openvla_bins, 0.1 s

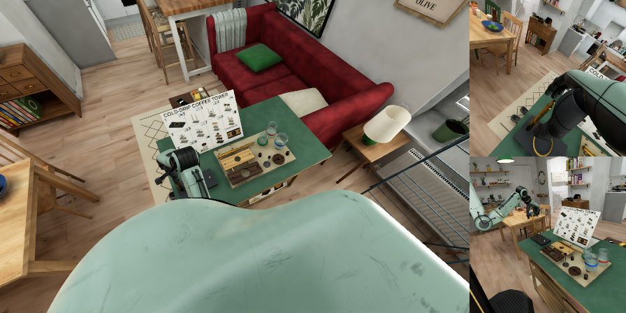R -284 75 792, -14 60 79, -65 -65 39, 82, tips 19 7 149, 30 107 150, 8 109 150, -13 49 80. Camera 953, 0 -50 -86

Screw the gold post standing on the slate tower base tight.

128 129 131 123 120 129 140 128 130 128 128 124 128 128 125 128 128 128 128
